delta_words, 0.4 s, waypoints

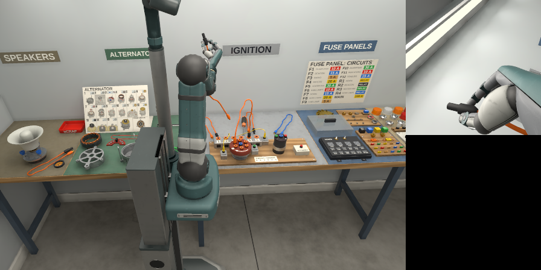R 8 395 1293, -48 -49 72, 87 -18 46, 5, tips 16 31 124, 16 59 125, 6 45 62. Base. Camera 1895, -1 58 81, 100 2 0

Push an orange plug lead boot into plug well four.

R away 1 tipaway 0 close 5t501514496i502487495m500500500 B377513377
